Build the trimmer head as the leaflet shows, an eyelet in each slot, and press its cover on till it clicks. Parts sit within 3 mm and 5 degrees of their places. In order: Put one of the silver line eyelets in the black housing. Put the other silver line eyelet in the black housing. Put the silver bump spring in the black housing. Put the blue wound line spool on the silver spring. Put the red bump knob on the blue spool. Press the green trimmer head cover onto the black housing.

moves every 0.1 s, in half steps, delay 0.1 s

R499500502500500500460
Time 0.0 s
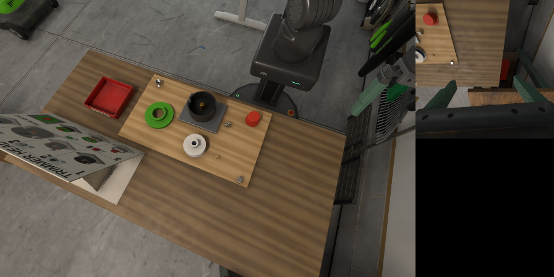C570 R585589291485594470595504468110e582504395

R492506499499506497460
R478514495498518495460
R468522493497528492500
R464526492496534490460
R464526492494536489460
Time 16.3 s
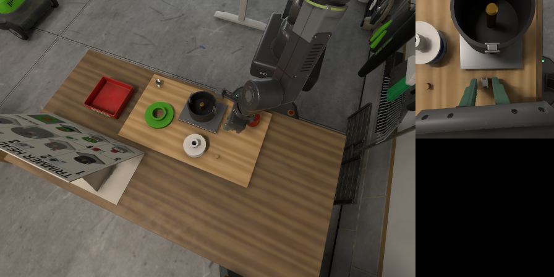C570 R515663324471595509532500595029e556523344

R499506502
hold
hold
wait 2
R502482501500494500500
R499462502500486500500
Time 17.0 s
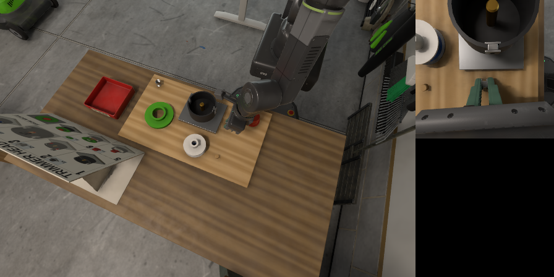C570 R514665324471595509532500595012e555524343

R494448504500476500500
R488444508500468500500
R482446507500462500500
R478452510500462500500
R476458511500462500500
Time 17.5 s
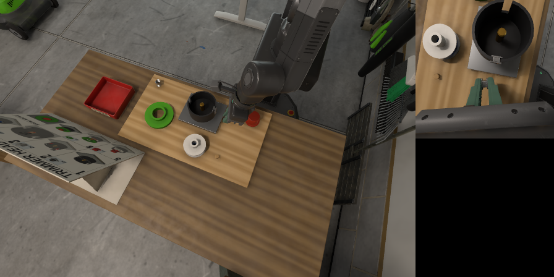C570 R512652325470595502508500600012e559516356

R475462513500462500500
R475464513500462500500
R472466514499464502500
R470470515499462502500
R470474515502462501500
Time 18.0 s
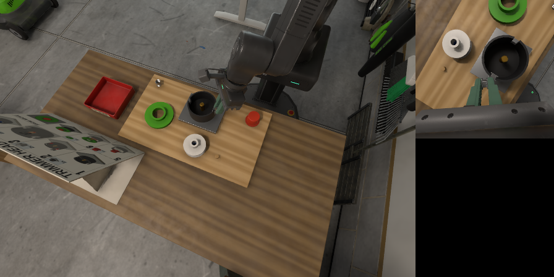C570 R505642328471595491473501596012e560511368

R469476517502462501500
R469480517502462501500
R466482518500462500500
R464484519500462500500
R463488521502462501500
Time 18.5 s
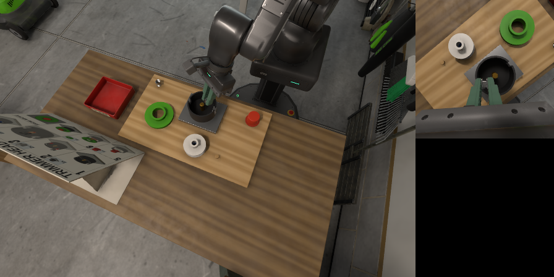C570 R496636332476595482441501581012e559509376

R463494521502462501500
R460500522500462500500
R459510524500462500500
R465526522502462501500
R474538515502464501500
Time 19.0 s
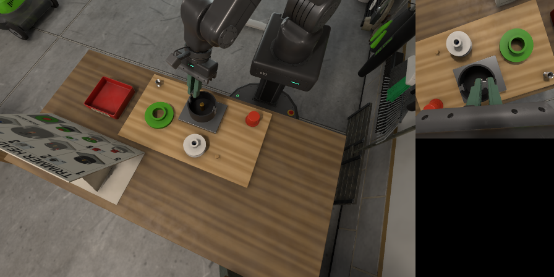C570 R485636338484595474417501556012e551510378

R485540509500474500500
R496532505500486500500
R501518503
R504504502499498502500
hold
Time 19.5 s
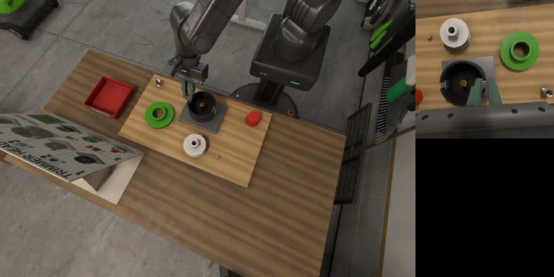C570 R481645340489595472408501539012e541514375

hold
hold
hold
R503500499
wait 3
R504504502
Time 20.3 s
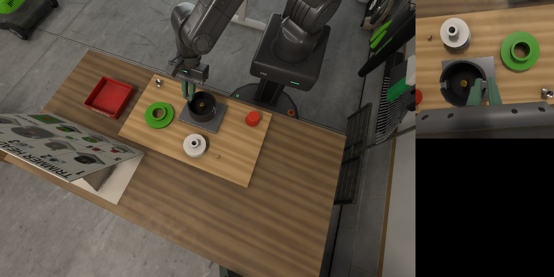C570 R481645340489595472408501538011e541514375

R504508502497500501500
R501506498
hold
R503502499
hold
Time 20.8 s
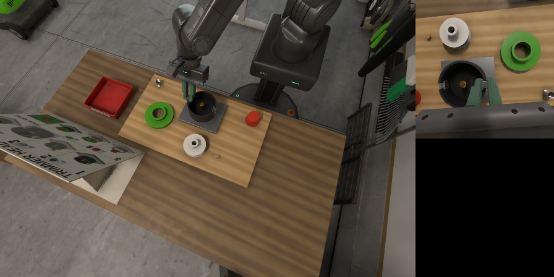C570 R481646340489595471408501538011e540515374

R502502501
hold
hold
hold
R504508502
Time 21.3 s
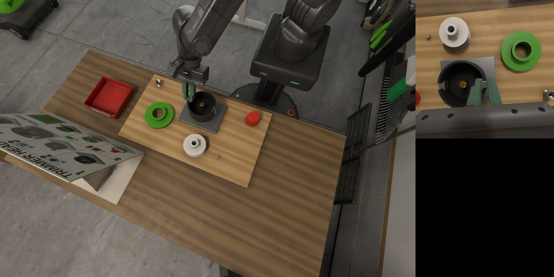C570 R481647340489595471408501538011e540515374

R504516502
R502522501
R500520500
R502516501502500501500
R502510501
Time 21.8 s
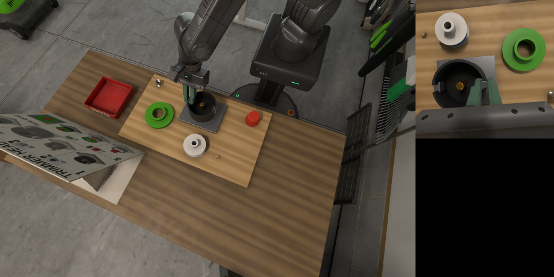C570 R481651340489595471408501538011e537517372

hold
hold
R502500501500500500514
R502500501500500500512
hold
hold
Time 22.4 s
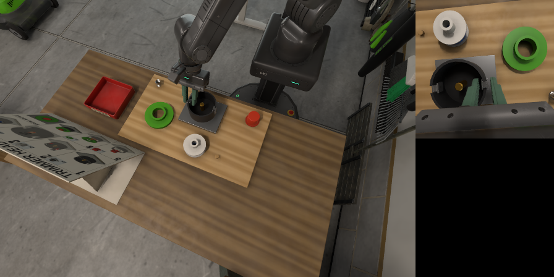C570 R482652340489595471408500538026e536517371

hold
hold
hold
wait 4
R502480501
R502460501499502502515
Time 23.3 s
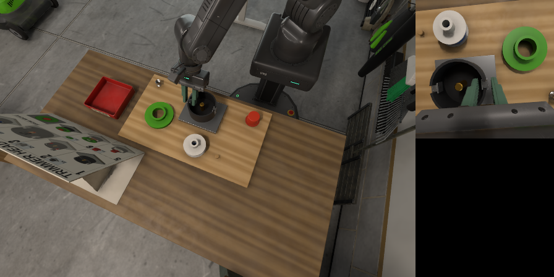C570 R481652340488595471408500538023e536518371

R494446508499510502500
R484446517500520500500
R465460531500530500500
R453476541500534500500
R446490545499536502500
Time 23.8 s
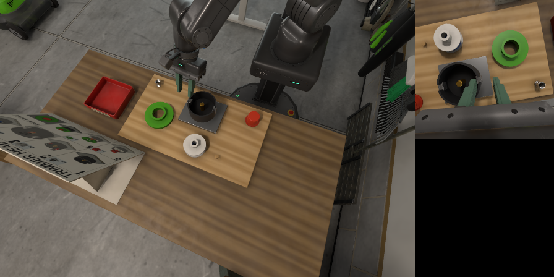C570 R477641344484595473414500550039e543513377

R448502546499538502500
R451512544500538500500
R454516543500538500500
R454520542499538502500
R454524542501538503500
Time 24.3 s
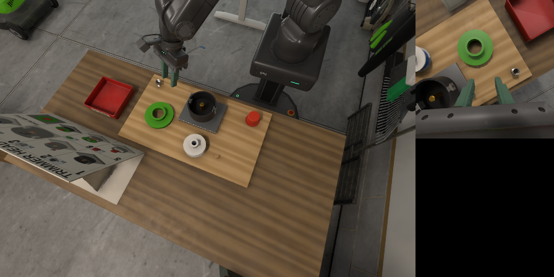C570 R463642356476595480436500577038e537515380

R454528542501536503500
R457534540499536502500
R460544539499536502500
R466550534502532501500
R481544520502522501500
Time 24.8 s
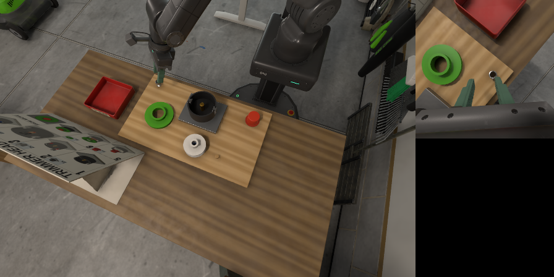C570 R451651367470595489466500594038e525522379

R494532510499512502500
R500516504
hold
hold
R503498499
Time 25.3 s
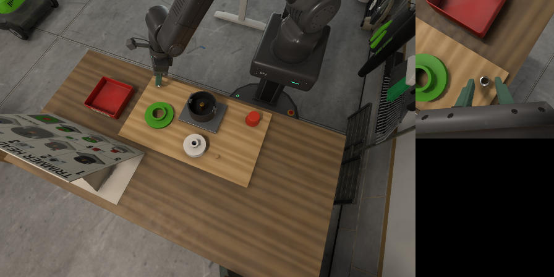C570 R448658370468594492476500597038e518526377

R503500499
R503510499
R500520500
R500524500
R500522500500500500475
R502516501
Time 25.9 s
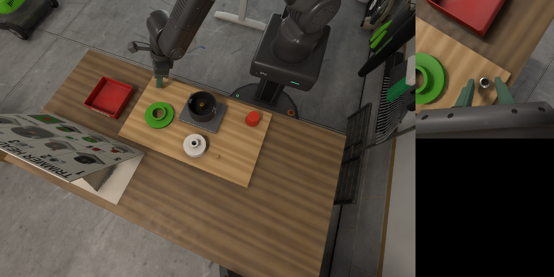C570 R447662369468595492476500597038e516529376

R502506501
hold
hold
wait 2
R505484498
R511466494500498500500
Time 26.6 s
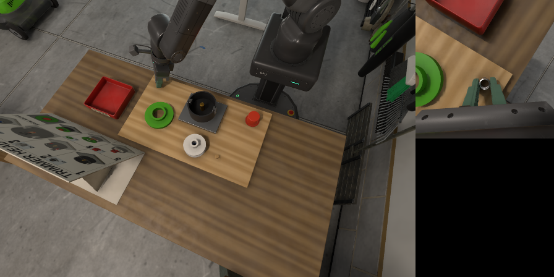C570 R447664369468595492476500597020e514530375

R530450480500492500500
R547442466500486500500
R564442455500484500500
R572448448500482500500
R578456444500480500500
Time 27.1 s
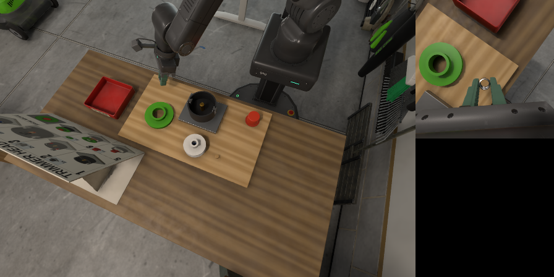C570 R456652362469594490468500595020e527521376

R579460442501478498500
R581464441501478498500
R581470441498478499500
R581478441498480499500
R578488444498482499500
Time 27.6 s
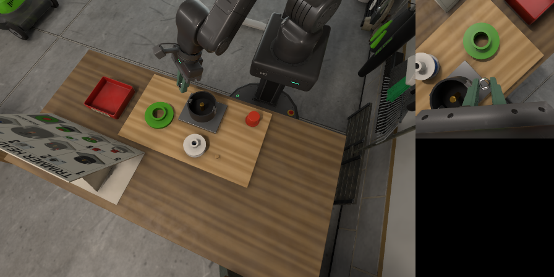C570 R477642347471595484450499587020e546512375

R565502454500486500500
R549516466500490500500
R527524481498494499500
R512524492
R503514499
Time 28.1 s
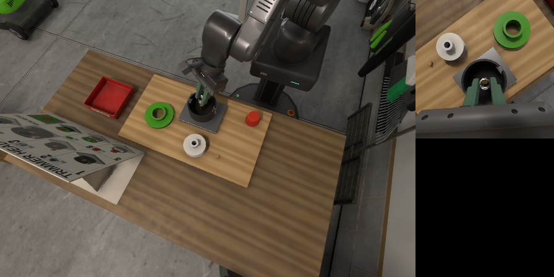C570 R492643336473594481441499581020e553511372

R502504501500498500500
hold
hold
R500502500
R500506500
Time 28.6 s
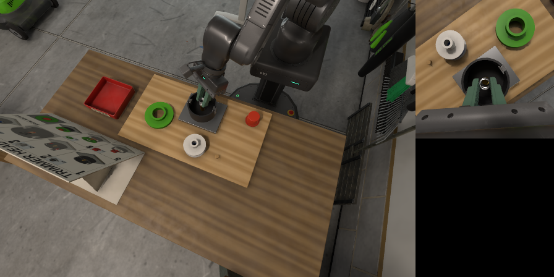C570 R493645336474595480440500580020e551512371

R500510500
R502516501
R502522501
R502528501
R502530501
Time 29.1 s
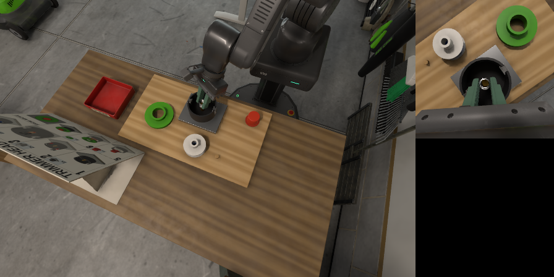C570 R492649336474595481440500580020e549514368

R502528501
R502522501
R502514501
R502506501
hold
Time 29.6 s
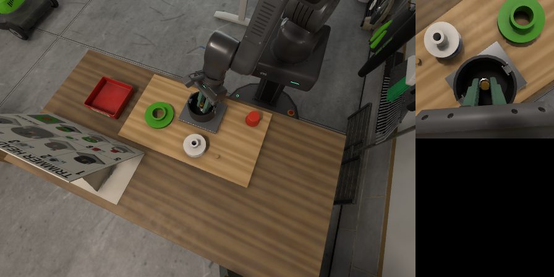C570 R492656336474595481440500580020e544517363

hold
R502500501500502500515
R502500501500502500510
hold
hold
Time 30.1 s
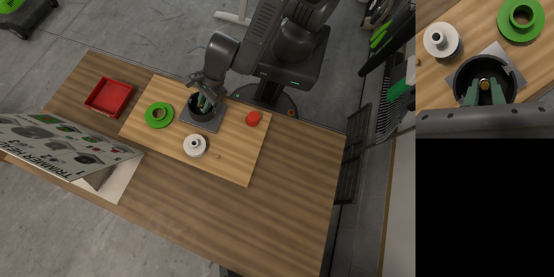C570 R492656336474595481441500580026e544517363

hold
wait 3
R500482500
R500464500499500502516
R502450501
R502446496500498500500
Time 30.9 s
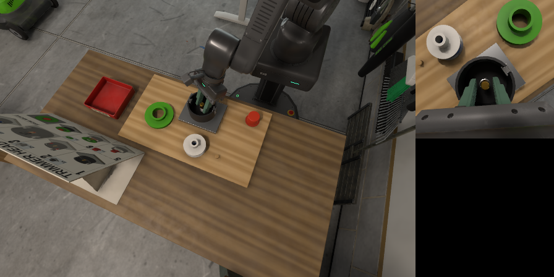C570 R492653336473594480441500580030e546516365

R498452480501496498500
R493466460501494498500
R488484436500492500500
R485498416500488500500
R483512406500486500500
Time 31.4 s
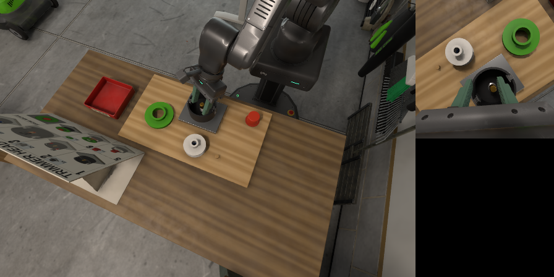C570 R491642328475594479437500578046e552513369

R482524408500486500500
R485534422500488500500
R490538442500492500500
R494532467
R499524487497498501500
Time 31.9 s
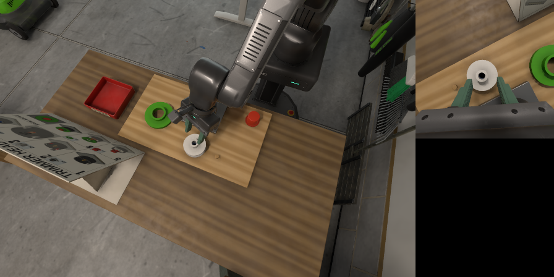C570 R486650305477595478429500570046e545521354

R503514499
hold
hold
hold
R500508500
R500520500
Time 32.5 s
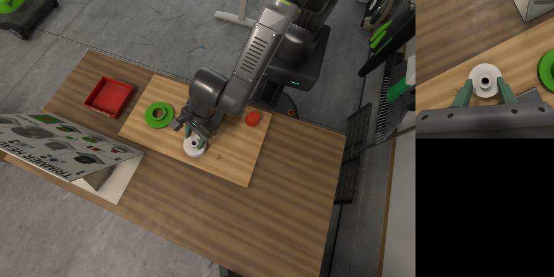C570 R486653304477594477428500570046e543523351

R500524500
R499520502500500500472
R501512503
hold
R502500501
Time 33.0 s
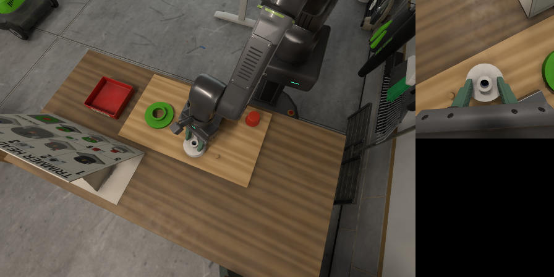C570 R486658303477595477428500570046e541526348

hold
hold
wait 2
R502478501
R503454503500502500500
R505422515500504500500
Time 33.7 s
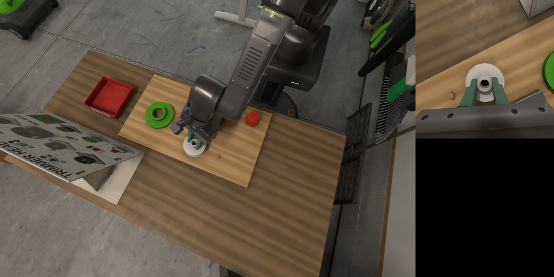C570 R486657303477595477428500570027e542526348

R506404526500508500500
R512402548500510500500
R517418568500512500500
R519444588500512500500
R520472602502510501500
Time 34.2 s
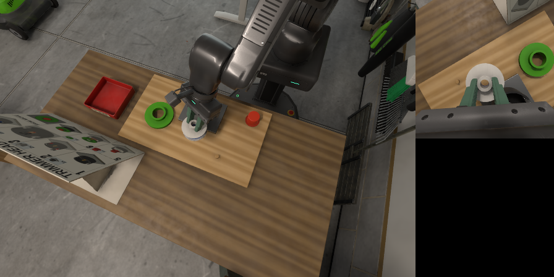C570 R488635313476595478434500575027e553513366

R522504598502508501500
R520526582500508500500
R511534550
R506530522
R501518507502502501500
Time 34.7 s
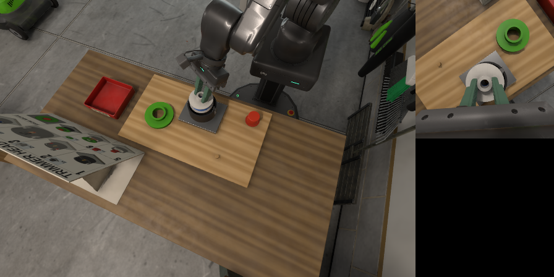C570 R492636335474594480439500580027e557509377

hold
R502500501500500500500
hold
hold
R502504501
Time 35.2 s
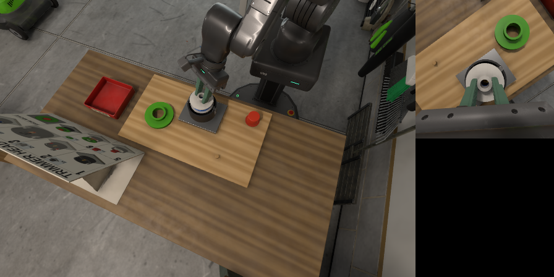C570 R492639336474595481440500580027e556510375

R502512501498502499500
R502518501
R502520501
R502516501
R502514501
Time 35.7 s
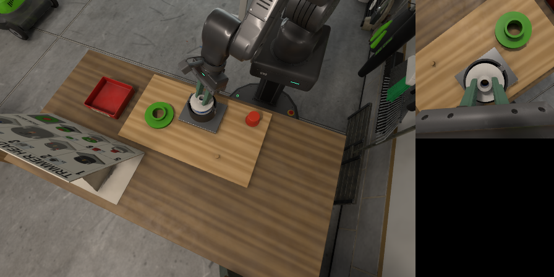C570 R492642336474595480441501580027e553511373

R502512501
R502512501
hold
hold
R502500501
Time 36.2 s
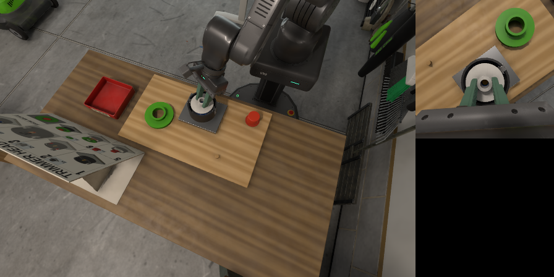C570 R492646336474595480441500580027e551512371

hold
hold
hold
R502506501
R502514501499498502500
R502516501
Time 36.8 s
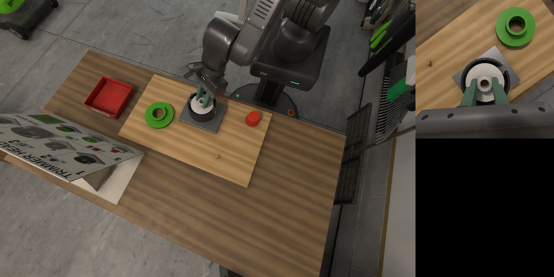C570 R492647336474595480440500580027e551512370

R502510501
R502504501
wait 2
R502500501500500500514
R502500501500500500512
hold
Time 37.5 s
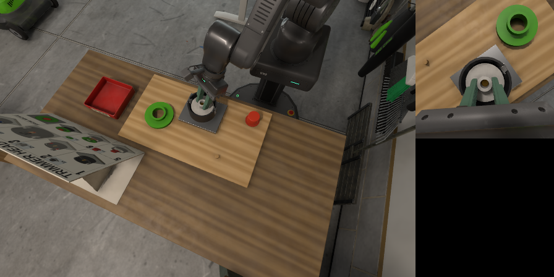C570 R492649336474594480440500580027e549514368

hold
hold
hold
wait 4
R502486501500500500519
R504472500
